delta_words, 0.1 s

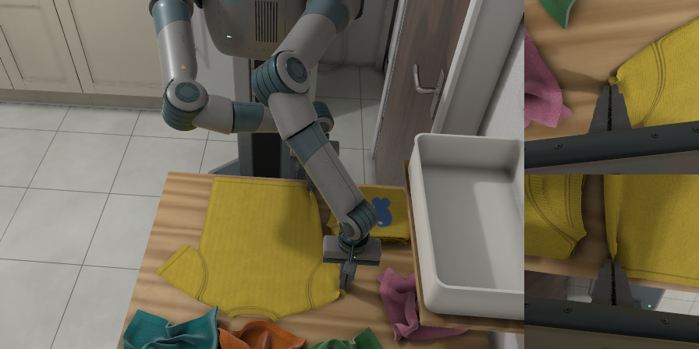R 132 1170 1030, 0 100 0, -100 0 9, 3. L 195 1170 706, 0 100 0, -100 0 8, 2. Base. Camera 1184, -1 74 68, 100 1 0

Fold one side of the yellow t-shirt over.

R left 1 down 3 tipaway 0 close 1 L left 1 down 3 away 1 tipaway 0 close 1
